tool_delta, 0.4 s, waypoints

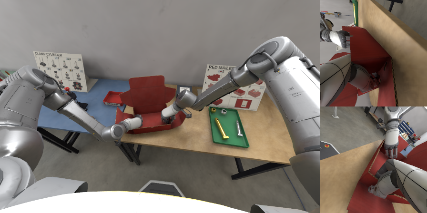R 58 642 402, 13 99 8, -99 13 -10, 0, tips 17 40 134, 20 55 134, 7 56 135, -11 55 132. L -167 645 422, -23 61 76, -97 -7 -23, 0, tips 17 -41 134, 28 -54 134, 6 -54 134, -11 -53 130. Base. Head 6 50. Camera 671, 0 77 64, 100 0 0

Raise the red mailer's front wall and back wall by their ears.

R497499493500499500503t500498499i499504500m500505500r500505500 L510503505499499501500t503468485i493514493m500507496r500502499 B500500500
